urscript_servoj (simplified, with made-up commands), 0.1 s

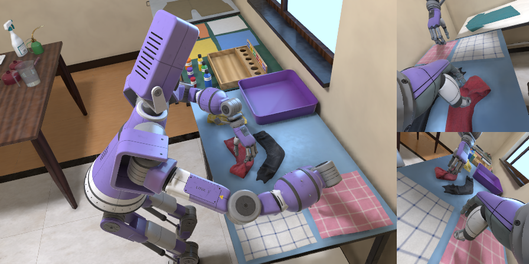R joints 93 25 -58 55 96 -83 -78, 585 -109 854, 0 0 -100, -17 99 0, 48, tips 15 15 124, 21 78 126, 4 79 125, -12 79 122. L joints 46 54 -36 123 67 -63 0, 386 126 820, -18 -12 -98, -64 76 2, 40, tips 15 -19 124, 21 -74 126, 4 -74 125, -12 -75 121. Torso joints 404. Base. Camera 302 -881 1876, -6 75 -66, 99 -3 -13
right: servoj([1.6178, 0.4317, -1.0198, 0.9643, 1.6704, -1.4557, -1.3560])
right: rq_move(128)
right: set_thumb([0.015, 0.015, 0.124])
right: set_index([0.021, 0.078, 0.126])
right: set_middle([0.004, 0.079, 0.125])
right: set_ring([-0.012, 0.079, 0.122])
left: servoj([0.8050, 0.9460, -0.6214, 2.1552, 1.1711, -1.0929, -0.0041])
left: rq_move(150)
left: set_thumb([0.015, -0.019, 0.124])
left: set_index([0.021, -0.074, 0.126])
left: set_middle([0.004, -0.074, 0.125])
left: set_ring([-0.012, -0.075, 0.121])
set_torso([0.404])
set_base([0.000, 0.000, 0.0000])

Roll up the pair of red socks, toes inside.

right: rq_move(127)
left: servoj([0.8722, 0.9216, -0.6669, 2.1438, 1.2000, -1.1598, -0.1232])
left: rq_move(149)
left: set_middle([0.004, -0.075, 0.125])
set_base([0.000, 0.000, -0.0001])
